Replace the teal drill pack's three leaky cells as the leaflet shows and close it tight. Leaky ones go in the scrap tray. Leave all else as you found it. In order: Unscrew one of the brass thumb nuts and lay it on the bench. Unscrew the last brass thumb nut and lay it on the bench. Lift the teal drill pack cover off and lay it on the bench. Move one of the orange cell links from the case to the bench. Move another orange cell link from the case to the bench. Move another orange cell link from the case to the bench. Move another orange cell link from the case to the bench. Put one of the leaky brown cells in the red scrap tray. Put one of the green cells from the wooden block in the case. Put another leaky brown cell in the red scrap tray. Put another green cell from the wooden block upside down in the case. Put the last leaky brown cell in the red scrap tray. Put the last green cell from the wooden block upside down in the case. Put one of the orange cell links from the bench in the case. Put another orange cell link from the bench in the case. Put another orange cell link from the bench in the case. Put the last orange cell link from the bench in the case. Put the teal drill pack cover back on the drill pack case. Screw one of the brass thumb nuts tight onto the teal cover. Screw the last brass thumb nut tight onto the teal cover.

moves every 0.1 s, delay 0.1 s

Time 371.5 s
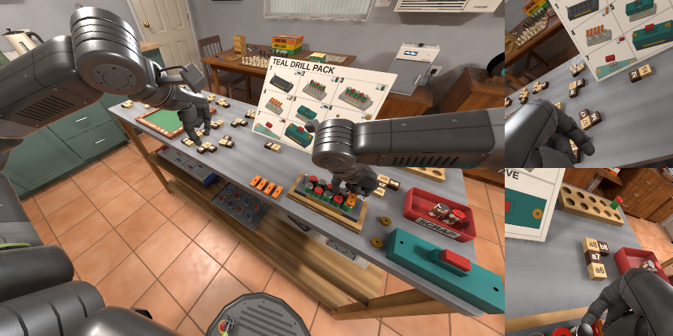C547 R559601316500600500597500524008t515530624i515562625m507544571r490540562l479539556e597527270 L467565336500600500467500405014t515473625i515433625m506456574r490460566l479461559e385540296 E518540

R501489499m500500497r500500497l500500498
R501482499i502486495m500500497r500501497l500500498
R500477498
R500475498t501514496m500500497r500501498l500501498e497483493
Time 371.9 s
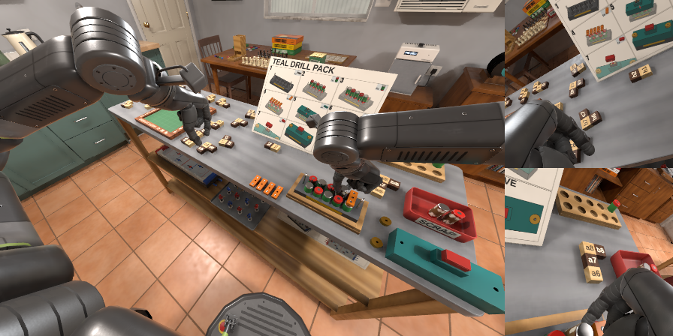C547 R559596316500600500597500524007t515531624i515563625m507544567r490540558l479539553e597525268 L467565336500600500467500405014t515473625i515433625m506456574r490460566l479461559e385540296 E518540

R500473499e494477491
R501473499e493474489
R502472498500498500500m500501498r499501499l500501499
R508472497500496500500
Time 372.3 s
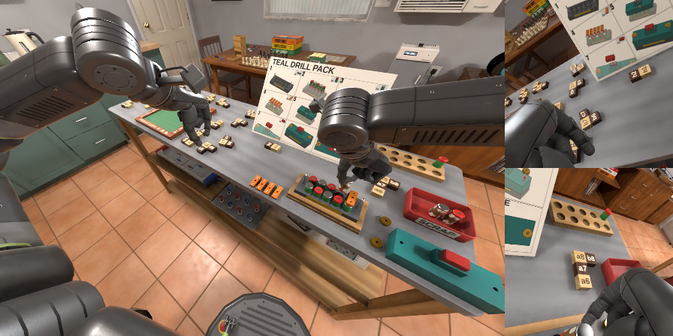C547 R559587316500600500597500524008t515531624i515563625m507544564r490541557l479540552e595518266 L467566336500600500467500405014t515473625i515433625m506456574r490460566l479461559e385540296 E518540

R517473496500493500500
R530479494500490500500r500501499l500501499
R542485492500486500500
R551493491500483500500e543509458
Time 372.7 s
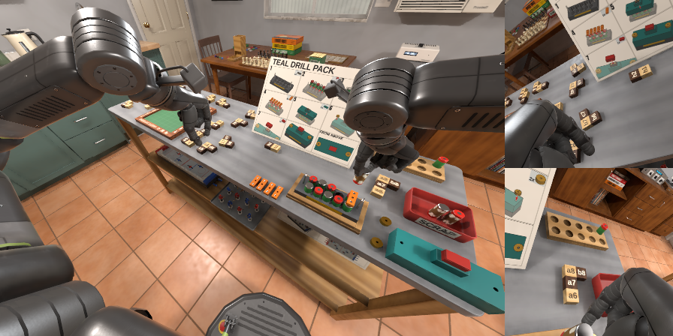C547 R566578315500600500594500534008t515531624i515563625m507545563r490542556l478541551e601514258 L468566336500600500467500405014t515473625i515433625m506456574r490460566l479461559e386540296 E518540

R555500491500481500500e545515453
R555506490501480500500e545525451
R554510490501479499500
R553514490500480499500
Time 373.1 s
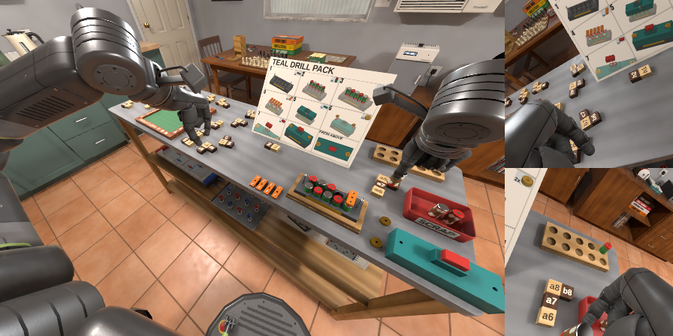C547 R586579312499600500583500556008t515531624i515562625m507545563r490542556l478542550e617520242 L467566336500600500467500405014t515473625i515433625m506456574r490460566l479461559e385540296 E518540

R553517491500480499500
R550519491500482500500
R543519492501485500500
R533518493501489500500
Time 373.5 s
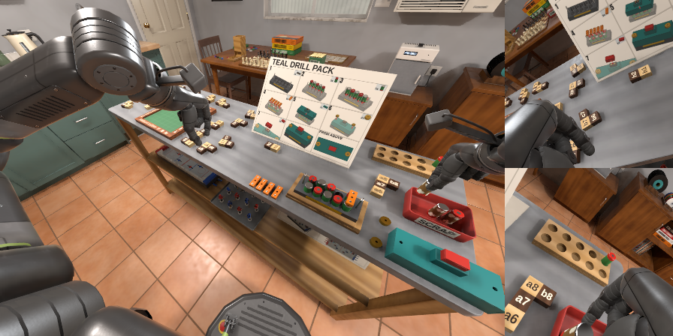C547 R607587308500600500565500576008t515531624i515562625m507545563r490542556l478542550e630535220 L467565336500600500467500405014t515473625i515433625m506456574r490460566l479461559e385540296 E518540

R524514496500493499500e506512480
R514509497500496500500
R506503499
hold
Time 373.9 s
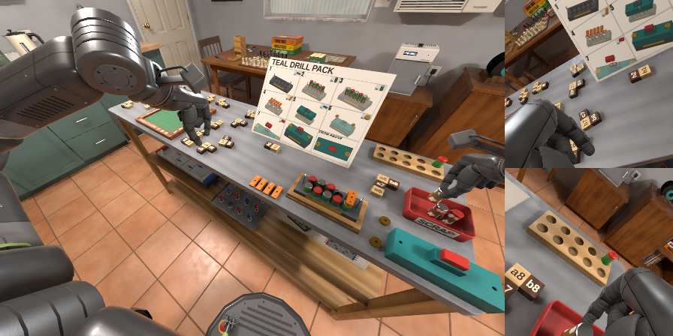C547 R614591307500600500559500581008t515531624i515562625m507545563r490542556l478542550e631539214 L467566336500600500467500405014t515473625i515433625m506456574r490460566l479461559e385540296 E518540

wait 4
R499498500
R498498500
hold
hold
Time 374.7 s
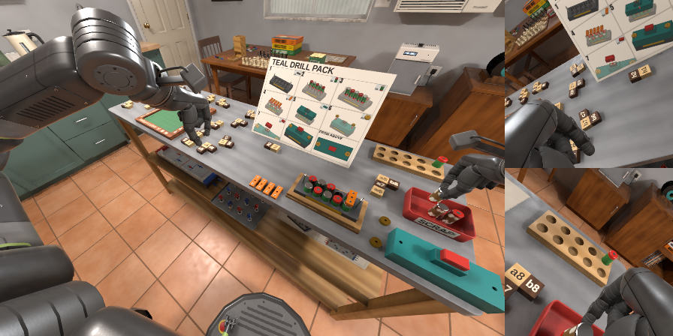C547 R614591307500600500559500581008t515531624i515562625m507545563r490542556l478542550e631539214 L467566336500600500467500405014t515473625i515433625m506456574r490460566l479461559e385540296 E518540

hold
R500505499
R500511499
R500517499
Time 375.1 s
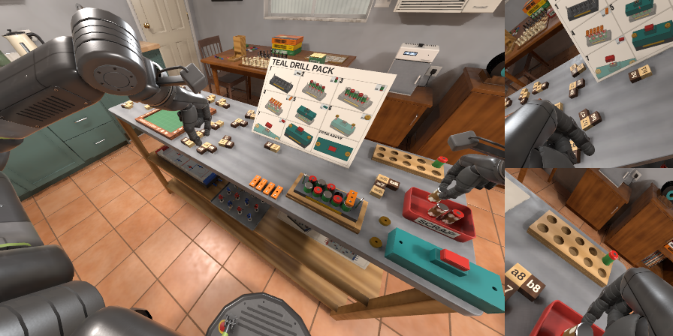C547 R613593307500600500559500581008t515531624i515562625m507545563r490542556l478542550e632540214 L467566336500600500467500405014t515473625i515433625m506456574r490460566l479461559e385540296 E518540

R500518499
R500519499
R500519499
R500517499
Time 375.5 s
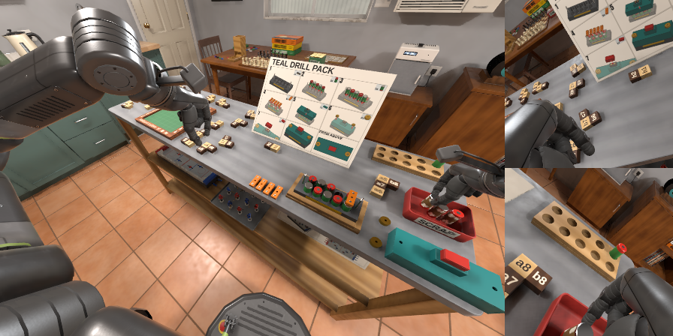C547 R614599307500600500559500581008t515531624i515562625m507545563r490542556l478542550e632542215 L467566336500600500467500405014t515473625i515433625m506456574r490460566l479461559e385540296 E518540

R500513500
R500507499
hold
hold
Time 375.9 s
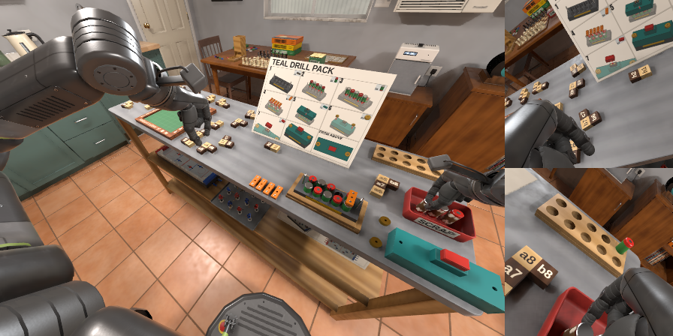C547 R614604307500600500559500581008t515531624i515562625m507545563r490542556l478542550e632543215 L467566336500600500467500405014t515473625i515433625m506456574r490460566l479461559e385540296 E518540

hold
Rt501511497i502490497r500501500
Rt500504499i500496499r500501500
Rt500499500i500501500r500499500
Rt500498500i500501500r500499500
Rt500498500i500501500
R500499500t500498500i500502500
Rt500496500i500505500m500500502r500500501l500499501
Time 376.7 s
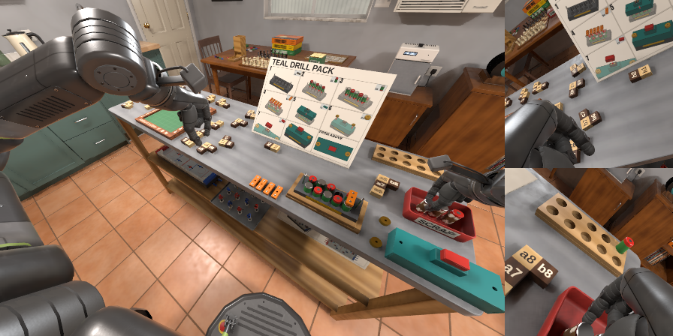C547 R614604307500600500559500581012t515528624i515565625m507545563r490542556l478542550e632544215 L467566336500600500467500405014t515473625i515433625m506456574r490460566l479461559e385540296 E518540

Rt500496500m500499505r500499502l500499503
Rt500496500m500498507r500499506l501498506
Rm499499507r500499504l500500504
Rm499500506l500500502
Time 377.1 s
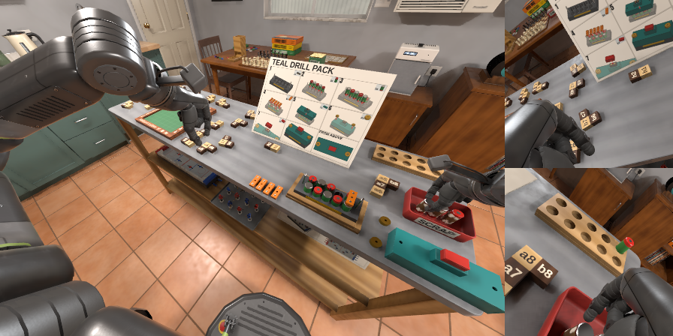C547 R614604307500600500559500581017t515524624i515569625m507544568r490541559l478540554e632543215 L467566336500600500467500405014t515473625i515433625m506456574r490460566l479461559e385540296 E518540

Rm500500502r500500502l500500502
Rm500500502
R499498499m500500502r500500502
Rr500500502l501500502
R499497499r500500502
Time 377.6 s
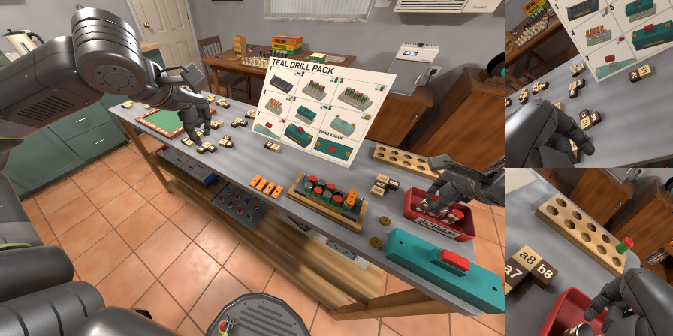C547 R614604307500600500559500581018t515523624i515570625m506543573r490541563l478540557e632543215 L467566336500600500467500405014t515473625i515433625m506456574r490460566l479461559e385540296 E518540

R500495500r500500502
R500489500r500500502l500499501
R500481500e499493498
R501474500500499500500e498490498
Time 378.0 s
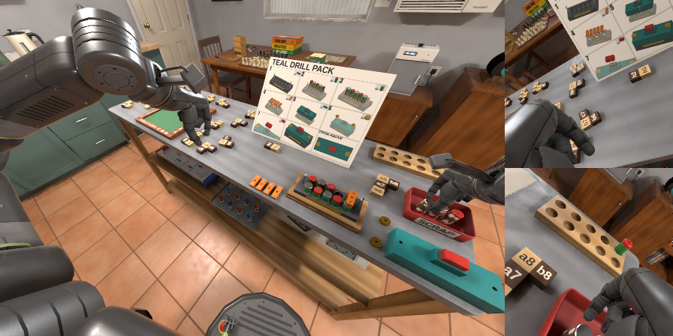C547 R614602307500600500559500580018t515523624i515570625m506543574r490541565l479540559e632543215 L467566336500600500467500405014t515473625i515433625m506456574r490460566l479461559e385540296 E518540

R504469503500498500500
R512469511500496500500
R520472521500495500500
R530479531500494500500
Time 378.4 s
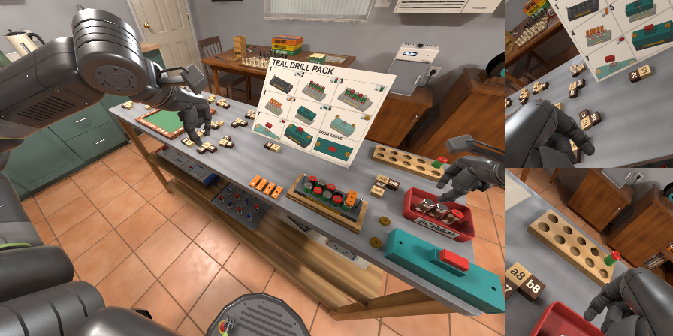C547 R617591310500600500557500582018t515523624i515570625m506543574r490541566l478539560e632539216 L467566336500600500467500405014t515473625i515433625m506456574r490460566l479461559e385540296 E518540

R537486539500492500500
R542494542500491499500e494495527
R543499544501491499500e492496533
R543503544501491499500
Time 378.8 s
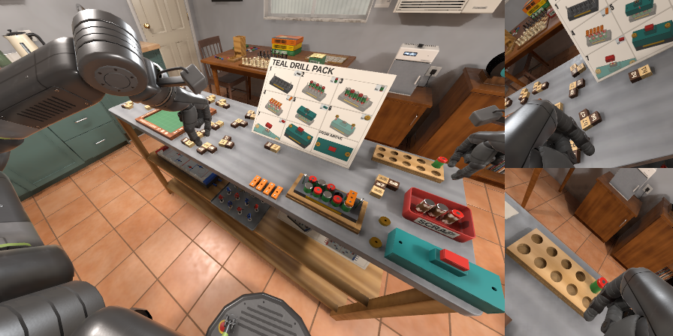C547 R630586324500600500548501588018t515523624i515570625m506543574r490541566l478539560e629537226 L467566336500600500467500405014t515473625i515433625m506456574r490460566l479461559e385540296 E518540

R541506542501492500500
R537508538501493500500
R532509532501495499500
R523508523501496499500
